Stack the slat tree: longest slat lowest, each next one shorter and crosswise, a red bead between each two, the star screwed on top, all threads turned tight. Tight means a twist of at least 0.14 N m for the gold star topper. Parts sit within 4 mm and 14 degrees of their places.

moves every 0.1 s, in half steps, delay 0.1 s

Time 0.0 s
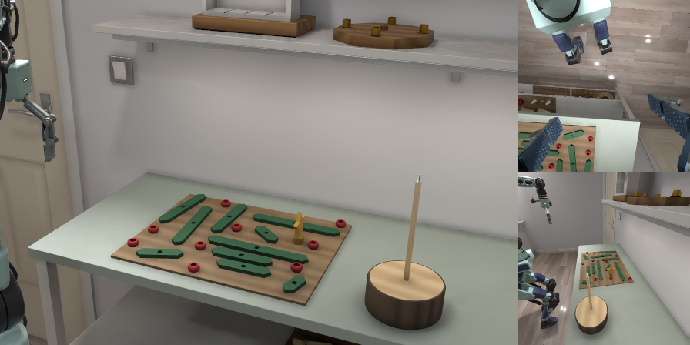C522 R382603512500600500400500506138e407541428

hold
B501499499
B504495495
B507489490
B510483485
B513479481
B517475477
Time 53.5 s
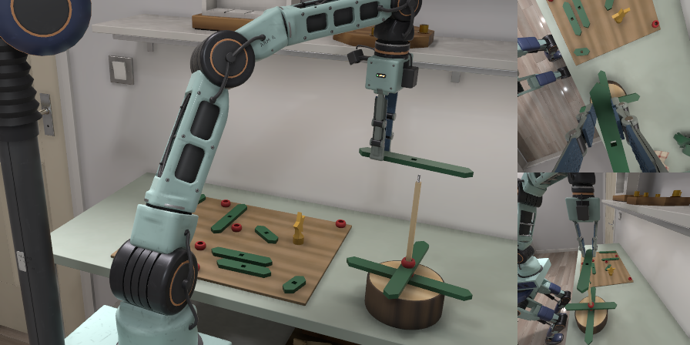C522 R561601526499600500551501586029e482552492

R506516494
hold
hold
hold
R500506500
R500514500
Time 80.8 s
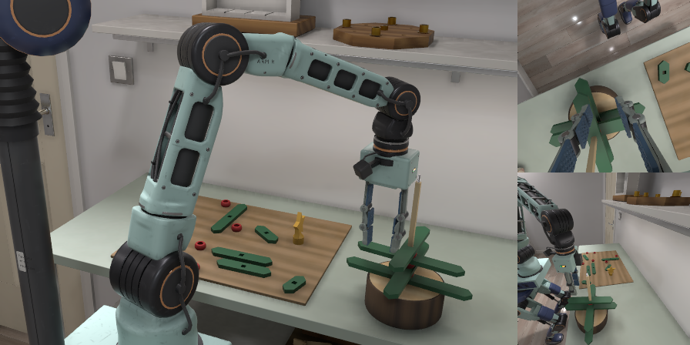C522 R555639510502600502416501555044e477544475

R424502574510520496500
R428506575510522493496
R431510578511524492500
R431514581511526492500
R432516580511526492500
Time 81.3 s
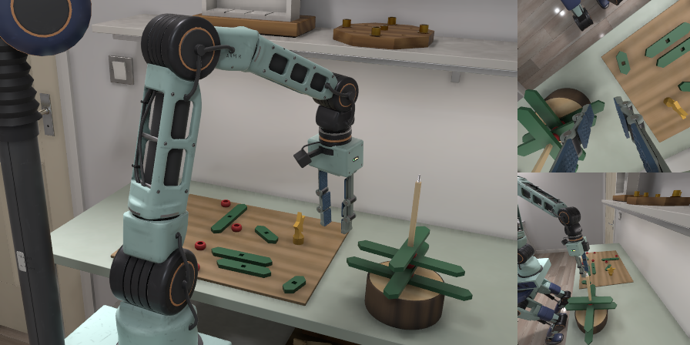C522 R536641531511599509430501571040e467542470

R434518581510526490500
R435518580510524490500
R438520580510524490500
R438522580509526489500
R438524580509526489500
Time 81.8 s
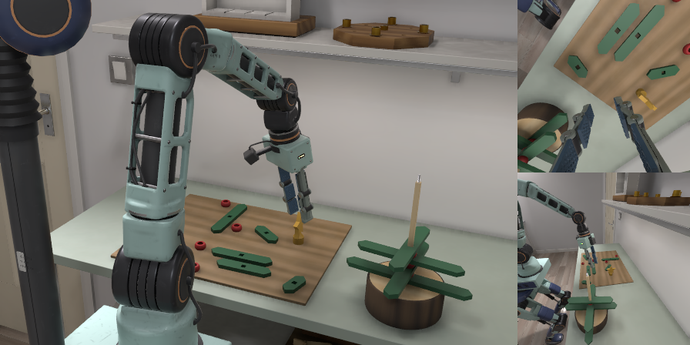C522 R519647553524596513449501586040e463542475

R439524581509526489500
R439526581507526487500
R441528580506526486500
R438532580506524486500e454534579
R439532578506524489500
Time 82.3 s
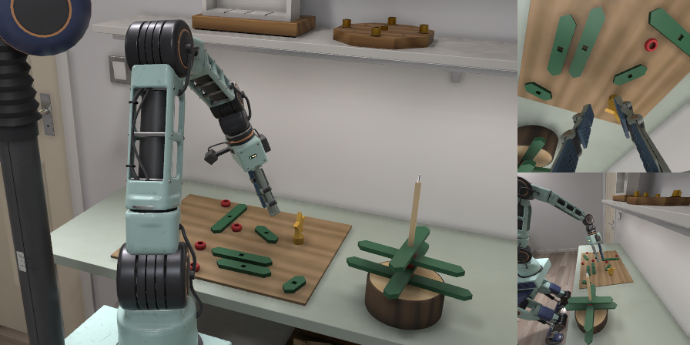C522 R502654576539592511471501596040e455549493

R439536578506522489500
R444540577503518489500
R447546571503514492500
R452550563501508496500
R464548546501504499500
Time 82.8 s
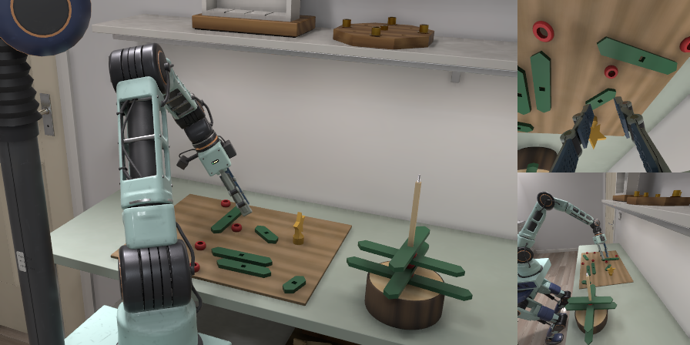C522 R487666596548588506487501599040e443564515

R481540524
R493524507
R499510501
hold
hold
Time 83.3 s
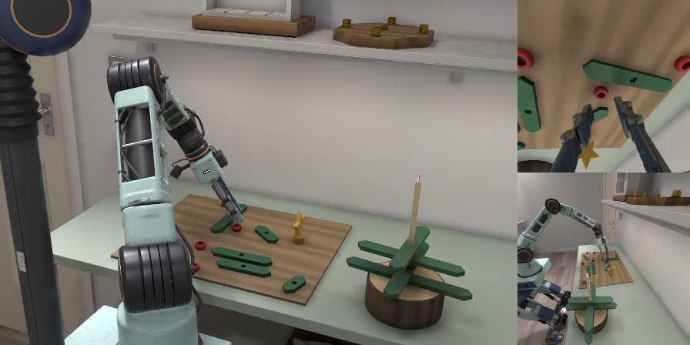C522 R485672599548587506487500599040e441569519

hold
R501512501
R501526501
R503534500
R503530500
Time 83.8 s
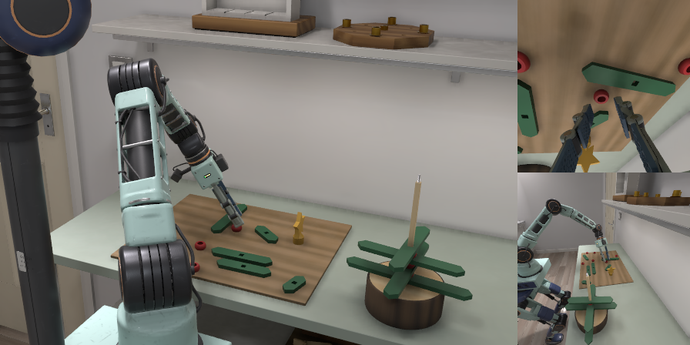C522 R485675599548588506487500599040e441570520

R501520501
R500510500
hold
R500500500
hold
R500500500500500500478
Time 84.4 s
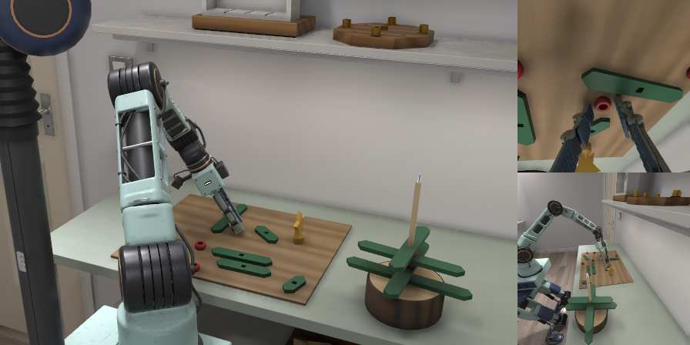C522 R485679599548588506487500599040e441572521

R500500500
hold
hold
hold
hold
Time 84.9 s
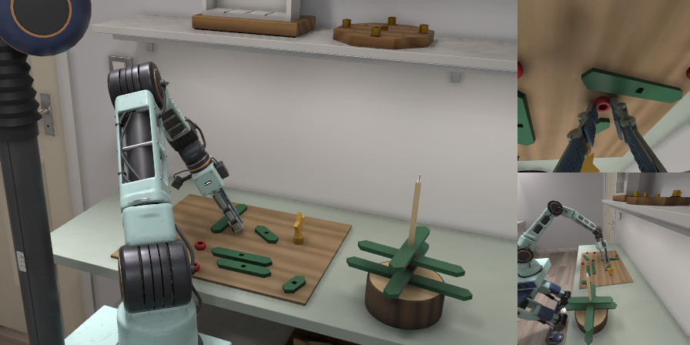C522 R485679599548587506487500599025e441572521

hold
R500500500500500500490
hold
hold
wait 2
R501486499
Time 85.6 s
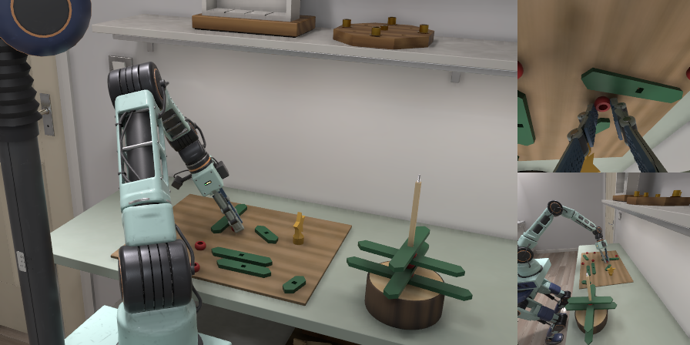C522 R485679599548587506487500599024e441572521

R504466499
R514440492500498500500
R527422485
R543414475500494500500
R557416470500490500500
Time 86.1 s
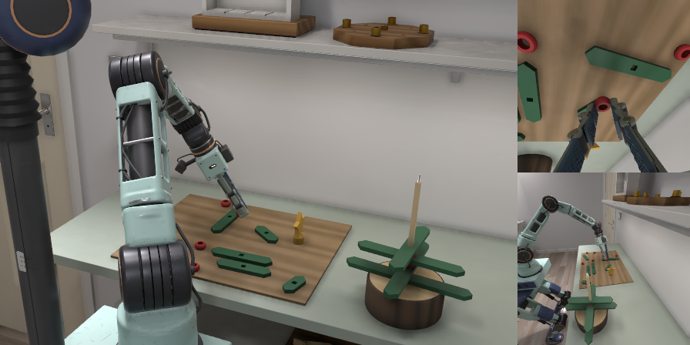C522 R491663596548587508484500599024e445562513

R566422464500486500500
R570428460499484499500
R573434457499482499500
R574438456500480500500
R576440454500480500500
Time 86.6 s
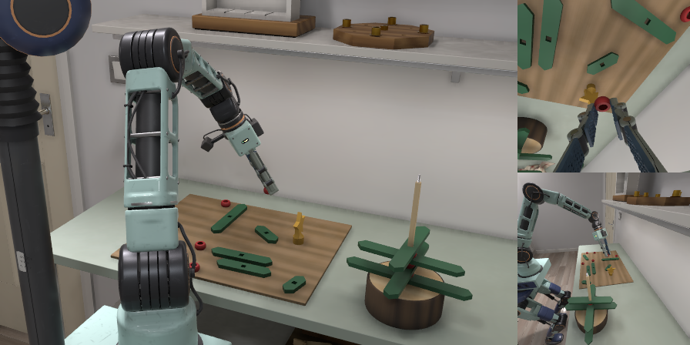C522 R510643585546587516468500595024e455550495

R576442452499480499500
R577444447499480499500
R577446447500482500500
R577448445500482500500
R576450443499480499500
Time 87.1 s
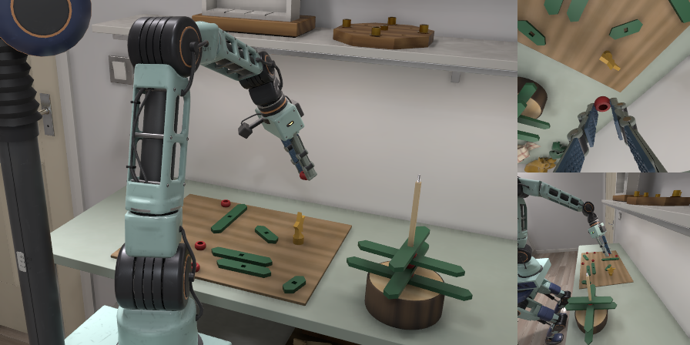C522 R529629572543587523453500588024e461544482

R574450442499480499500
R574450439499480499500
R574452436500480500500
R573454435500478500500
R570454432500478500500
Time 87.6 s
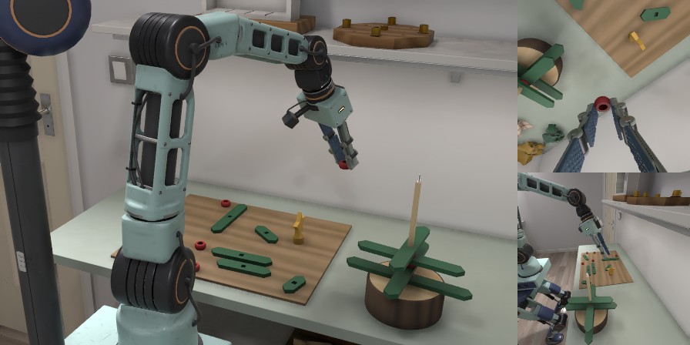C522 R551615553537587532435500576024e465541468

R566456430499480499500
R566458425499482499500
R565460423499482499500
R561464419500484500500
R556470417500488500500
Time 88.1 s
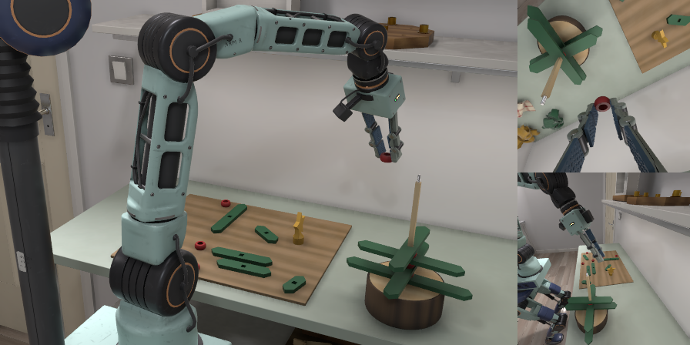C522 R568603532531587537423500564024e469541465

R548480420
R538492430499498499500
R523508452
R512518475
R503514492
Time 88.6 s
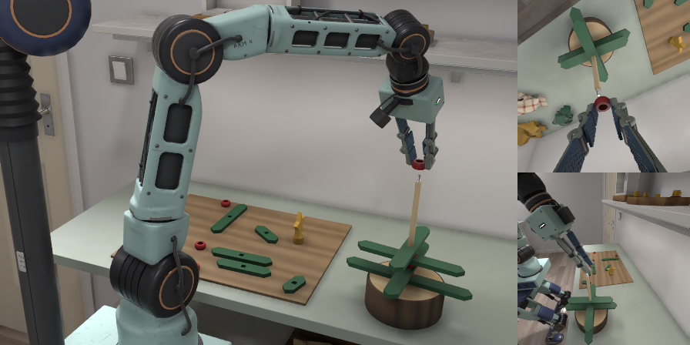C522 R576602517530587539421500561024e471541464

hold
hold
R500500500
R500502500
R500508500
R500516500
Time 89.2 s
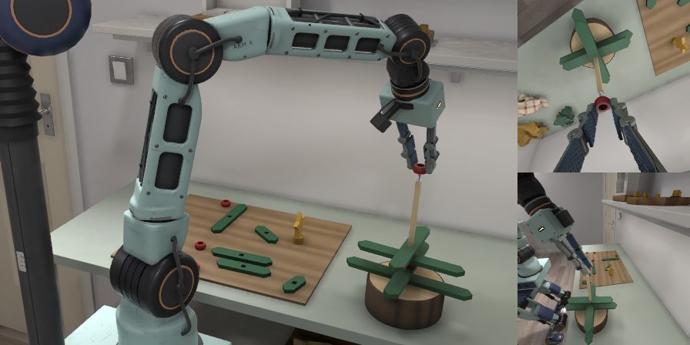C522 R576603516530587538421500561024e471541464

R500522500
R500524500
R500532500
R500542500
R500562500
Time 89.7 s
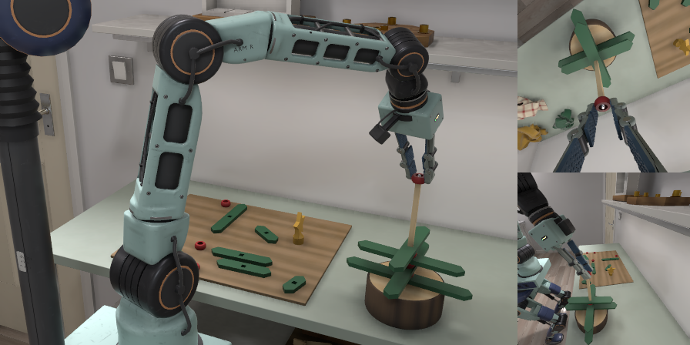C522 R576609516530587538421500561024e472541464

R500578500
R500588500
R500592500500500500500
R500588500
R501576499
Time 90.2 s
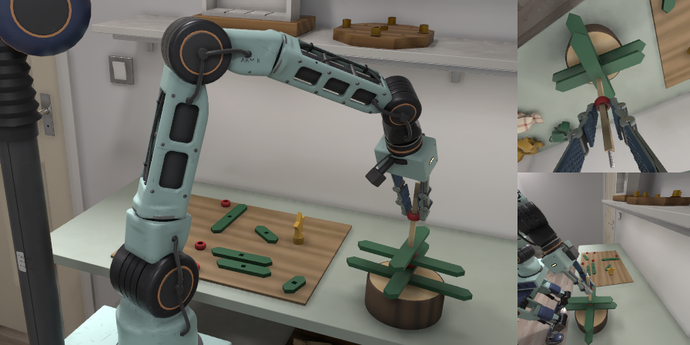C522 R576631516530587538421500561024e475543468

R500554500
R500532497
R500514497
R500504500
hold
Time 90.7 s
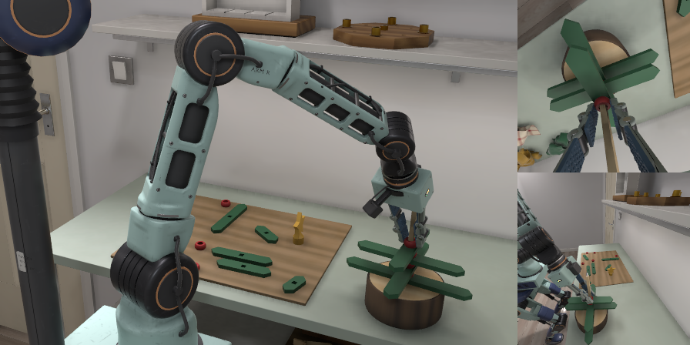C522 R576644516530587538421500561024e479544471

hold
R500500500500500500519
hold
hold
hold
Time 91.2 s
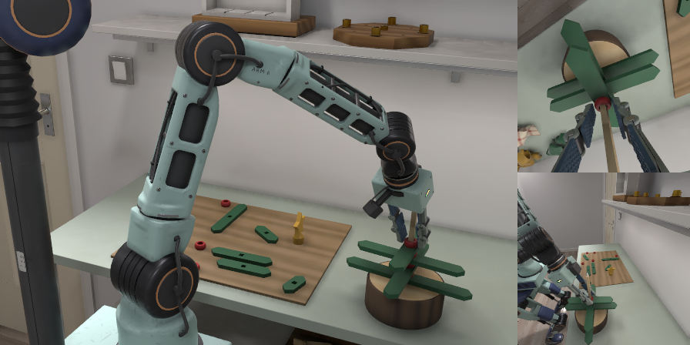C522 R576644516530588538421500561044e479544471

hold
hold
R496496496
R486492486
R469486477
R449480477499498501500
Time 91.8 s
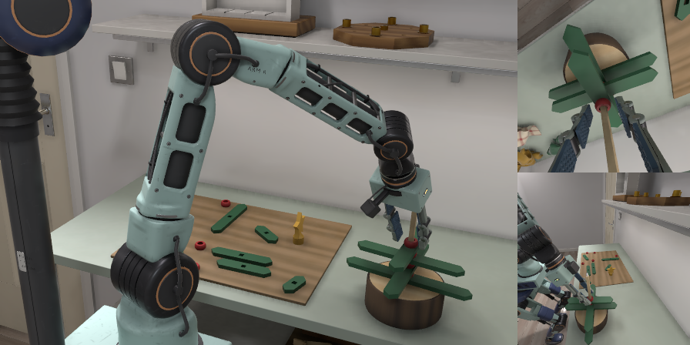C522 R573642513530587538421500561044e475543467

R434484495497498503500
R423496527496498504500
R420508555491496506500
R423516570489494508500
R424520577487494510500
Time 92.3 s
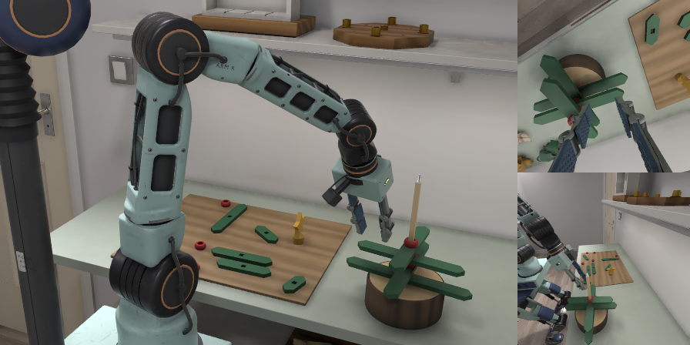C522 R553642522525591534419500559044e466540460

R425520581487492510500
R425520581487492510500
R425522581487494510500
R425522581489494508500
R425522581489492508500
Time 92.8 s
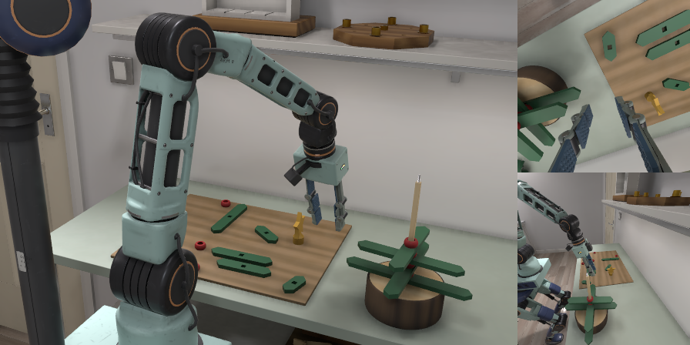C522 R533647544516596523416501553044e467542471

R425522578489492508500
R424522579487492510500
R421522579487492510500
R424522577489494508500e492524569
R421522574489494508500
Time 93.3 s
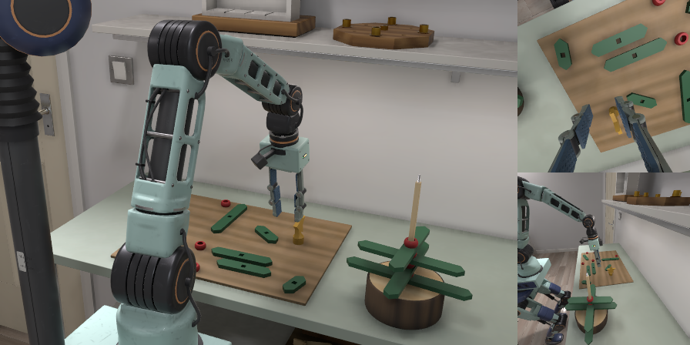C522 R512653566507599512412500548044e468547489

R420522572489492508500
R421524571489494505500
R418526571489494505500
R416528571491496506500
R417530569496498504500
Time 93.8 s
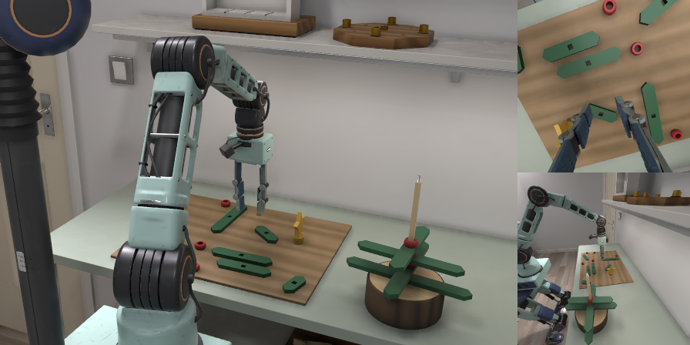C522 R490660586501600500410501543044e464558508

R421536562499498501500
R426544555
R444544540
R469538522
R489526508
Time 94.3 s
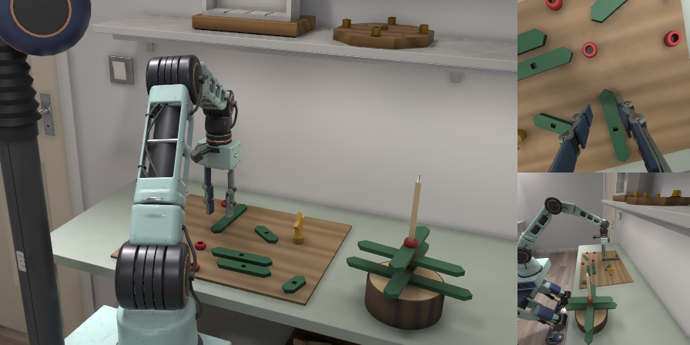C522 R474671599501600499409501542044e459567519

hold
R500500500501500501500
R500498500
hold
R500508500
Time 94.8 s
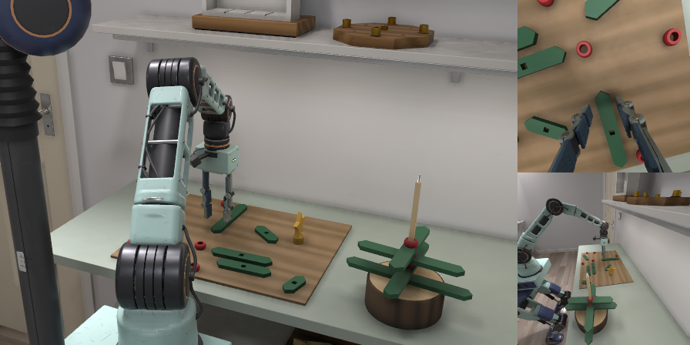C522 R473672599500600500409500542044e459568520

R500518500
R500530500
R500534500
R500528500
R500516500
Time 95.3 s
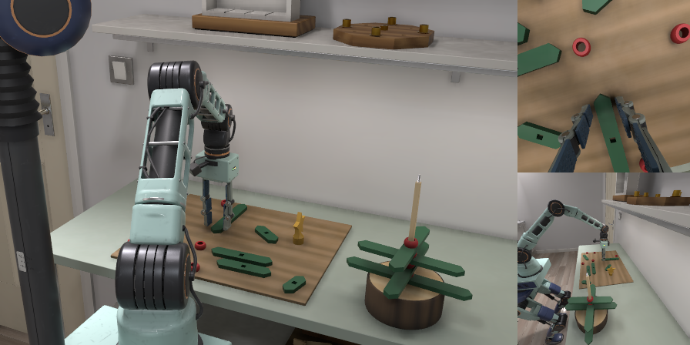C522 R473679599500600500409500542044e459570521

R500506500
R500502500
hold
R500500500500500500476
hold
hold
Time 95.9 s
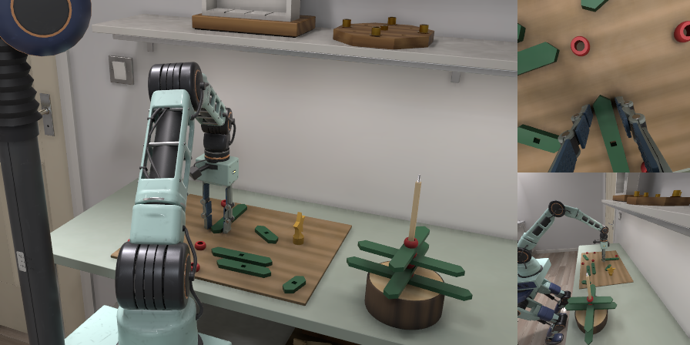C522 R473680599500600500409500542038e459570522

hold
hold
hold
hold
hold
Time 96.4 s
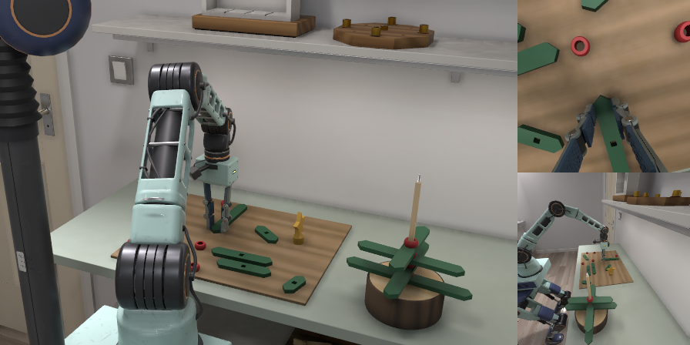C522 R473680599500600500409500542029e459570522

R501486499
R503466494
R507442482500502500500
R515424463500506500500
R525418448500514500500
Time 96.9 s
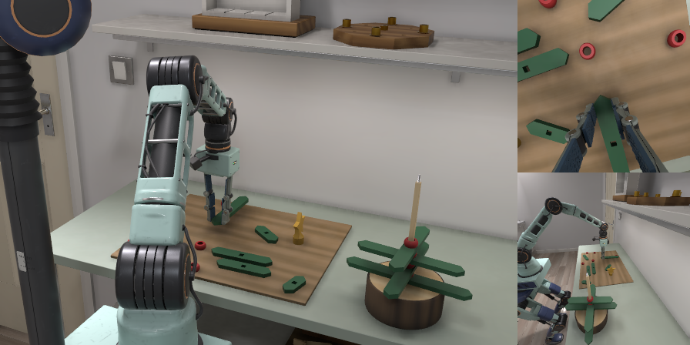C522 R474671596500600500410500543029e459567519

R535422435499522501500
R542432434497528500500
R546438438497534500500
R549440441497538500500
R550442446499538499500
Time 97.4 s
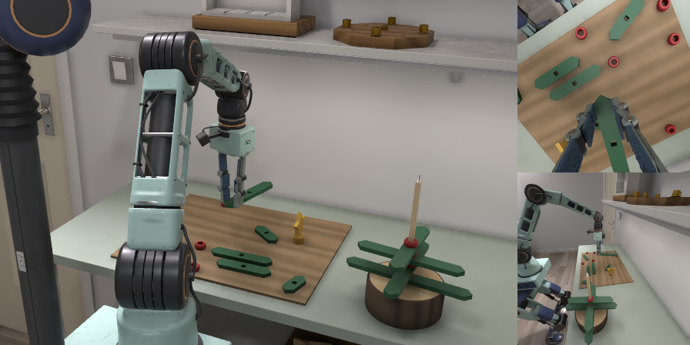C522 R486650578500600500426499567029e461551498

R553444448499538499500
R554446450497536500500
R557446453499536501500
R557446456500536500500
R559444457499538499500
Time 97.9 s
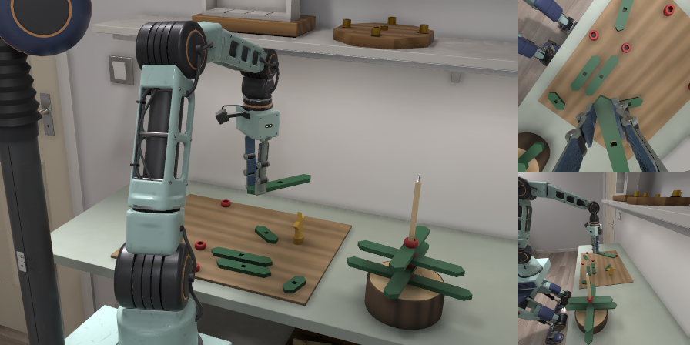C522 R499636565499600500451499587029e463547489

R560446458499538499500
R561448460499536499500
R563446461500536500500
R563446461499538501500
R566448461497538500500
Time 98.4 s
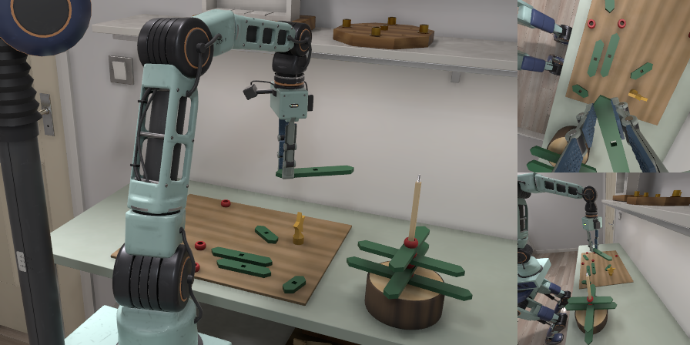C522 R518619553500600501488499599029e466544482

R566452464499536499500
R567452463500536500500
R567452463500536500500
R570454463499538499500
R573456460499538499500
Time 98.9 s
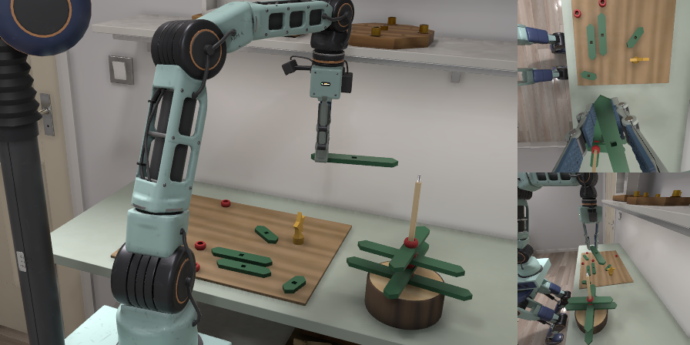C522 R534607543500600500520500598029e470545483

R577460459500536500500
R584466452500532500500
R584476449500526500500
R574494450499518499500
R560514458499510499500
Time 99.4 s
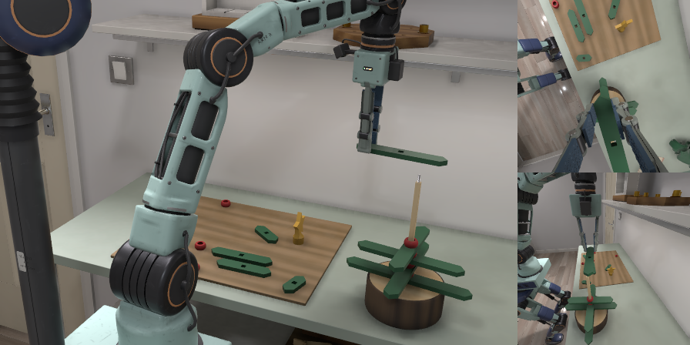C522 R556598530499600500548500588029e481550488

R537528475500506497500e508506506
R517530489
R503518497
hold
hold
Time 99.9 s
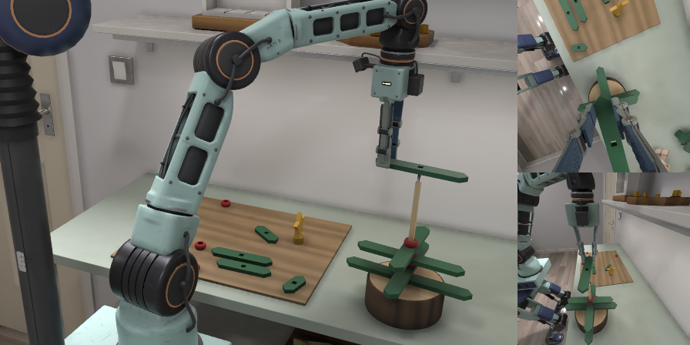C522 R562604525500600500551500586029e484551489

hold
R500506500
R500514500
R500520500
R499524499
R500528500
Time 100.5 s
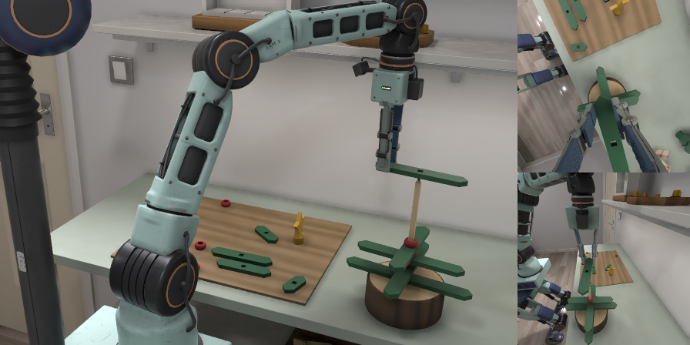C522 R562606525500600500551500586029e484551489

R499536501
R500554500
R500572500
R500582500
R500584500
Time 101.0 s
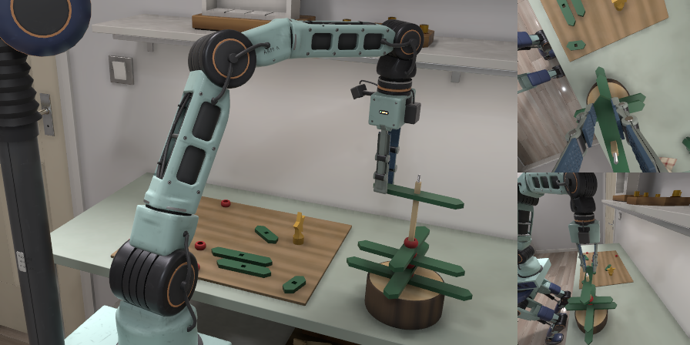C522 R562622525500600500551500586029e482551489

R500582500
R500570500
R500548500
R500528500
R500512500
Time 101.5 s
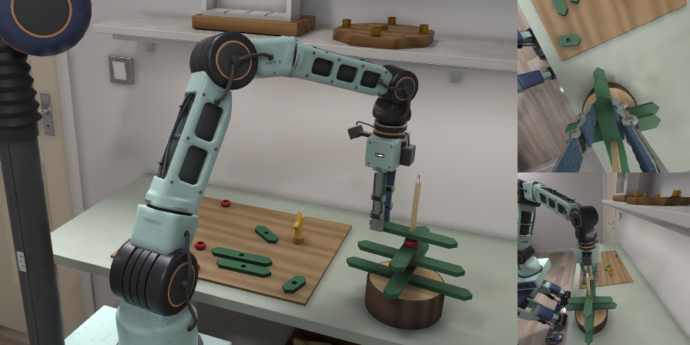C522 R562640525500600500551500586029e483552492

hold
hold
R500500500500500500515
hold
hold
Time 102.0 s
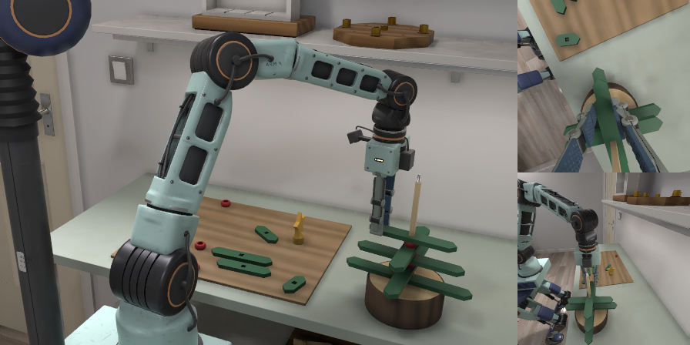C522 R562641525500600500551500586030e483552492

hold
R496494501
R490482504
R472476511
R447476520500498500500
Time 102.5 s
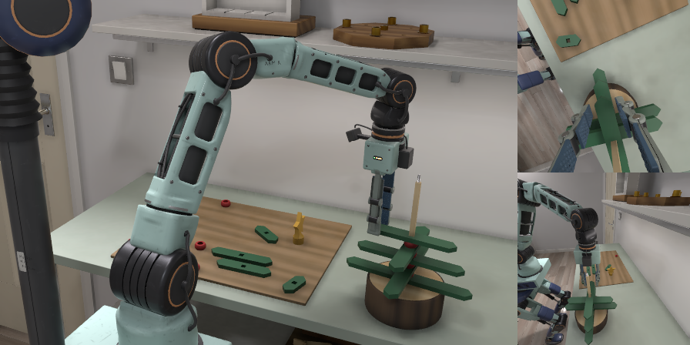C522 R561639526500600500551500586044e482552491

R423486527499496499500
R409500530496492496500
R403512530494486491500
R402518528493482487500
R403520524493478484500
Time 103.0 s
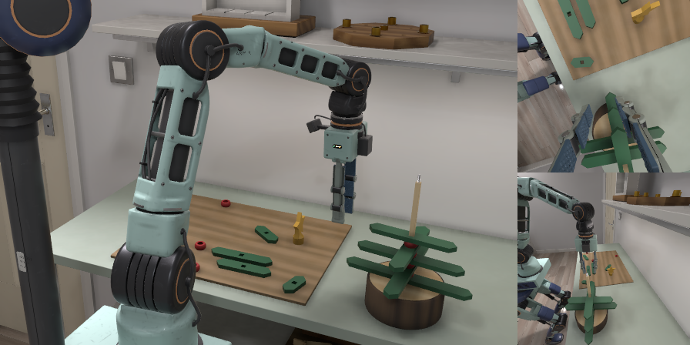C522 R541637533504600498546500589044e470546483

R403524524493478484500
R405526523495478486500
R405528523495478486500
R404528521496478484500
R404530521496478484500
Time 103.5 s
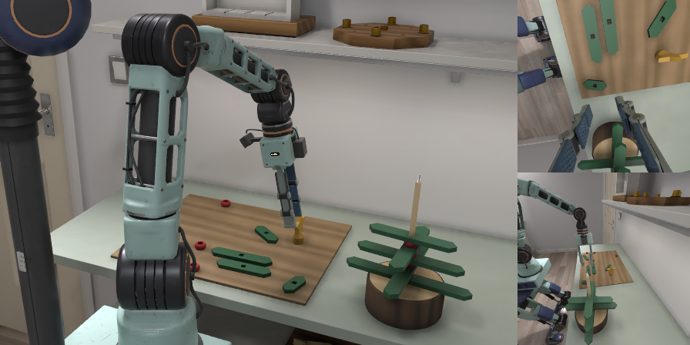C522 R512645540522597495524500597044e459542472

R406530518497478486500
R408532517497478486500
R404534516499476484500
R405536514499476484500
R406540513500478486500
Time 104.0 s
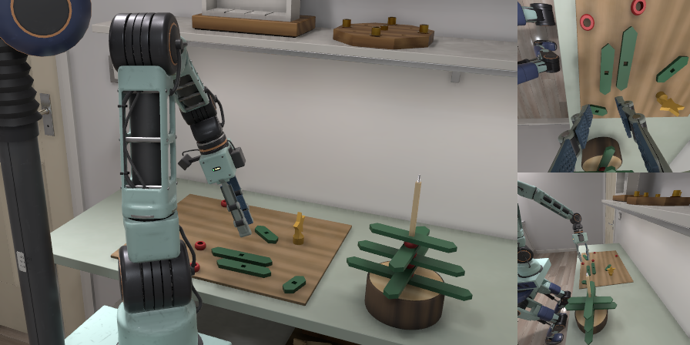C522 R486654546538592499502500600044e453542473

R408544511500480486500
R416550509500484489500
R426556507502490493500
R446554505
R472542502500498500500
